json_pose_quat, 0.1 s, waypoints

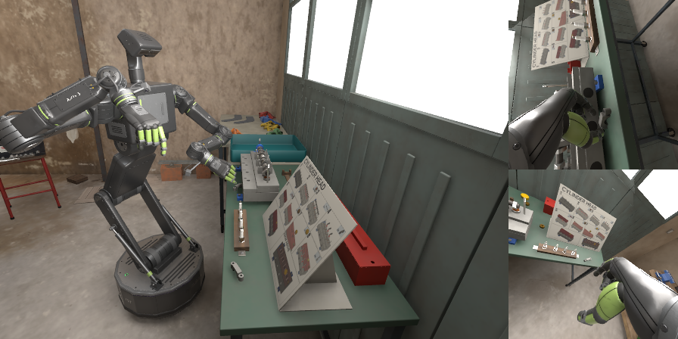R 412 -325 1136, -1 0 -100, 100 1 -1, 53, tips 15 0 124, 15 93 125, 6 44 74, -10 40 66, -21 39 59. L 464 79 865, 33 62 -71, -90 43 -5, 17, tips 15 -24 124, 16 -68 126, 6 -44 74, -10 -40 66, -21 -39 59. Base. Camera 1010 -859 1403, -38 83 -40, 90 43 3
{"right": {"position": [0.412, -0.325, 1.136], "rotation": [0.002, -0.705, -0.709, 0.004], "gripper": 0.053, "thumb": [0.015, 0.000, 0.124], "index": [0.015, 0.093, 0.125], "middle": [0.006, 0.044, 0.074], "ring": [-0.010, 0.040, 0.066], "little": [-0.021, 0.039, 0.059]}, "left": {"position": [0.464, 0.079, 0.865], "rotation": [0.333, -0.503, 0.776, 0.185], "gripper": 0.017, "thumb": [0.015, -0.024, 0.124], "index": [0.016, -0.068, 0.126], "middle": [0.006, -0.044, 0.074], "ring": [-0.010, -0.040, 0.066], "little": [-0.021, -0.039, 0.059]}, "base": [0.000, 0.000, 0.000]}

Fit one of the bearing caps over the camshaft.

{"right": {"position": [0.413, -0.325, 1.136], "gripper": 0.052, "thumb": [0.015, 0.001, 0.124], "index": [0.015, 0.092, 0.125], "ring": [-0.010, 0.040, 0.065], "little": [-0.022, 0.039, 0.059]}, "left": {"position": [0.471, 0.076, 0.862], "rotation": [0.331, -0.542, 0.746, 0.202], "gripper": 0.016, "thumb": [0.015, -0.025, 0.124], "index": [0.016, -0.068, 0.125], "little": [-0.021, -0.039, 0.060]}}
